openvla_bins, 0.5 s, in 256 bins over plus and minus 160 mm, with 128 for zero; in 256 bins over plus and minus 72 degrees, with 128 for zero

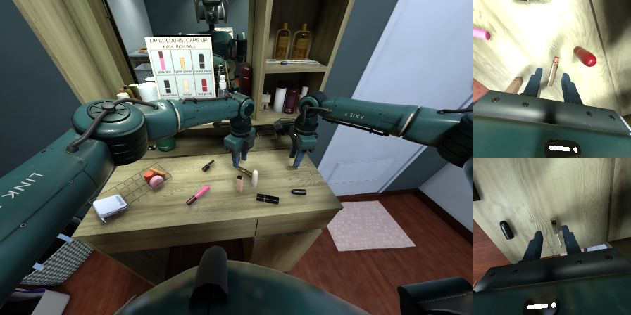R 215 5 585, 0 75 66, -5 -66 75, 38. L 12 11 583, 0 75 66, 62 -51 59, 38. Base. Head -7 41. Camera 1210, 0 -75 -66

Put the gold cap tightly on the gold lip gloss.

135 140 144 128 125 125 70 132 141 144 128 128 126 71 128 128 128 128 128
